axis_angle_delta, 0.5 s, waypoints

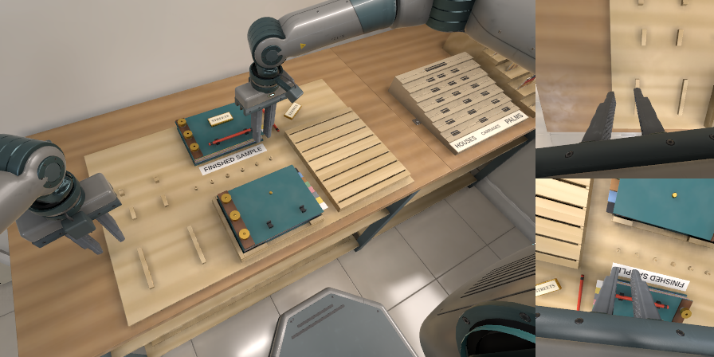R 630 50 104, 0 1 -100, -10 100 1, 22. L 505 461 121, 0 0 -100, 15 -99 0, 33. Base. Camera 190 310 695, 45 -30 -84, -47 -88 6

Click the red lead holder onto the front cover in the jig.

right position: 12.7 -9.2 -3.5; rotation: -0.01 0.00 -1.00 4.5
left position: 0.0 0.0 0.0
base: 0.0 0.0 0.0
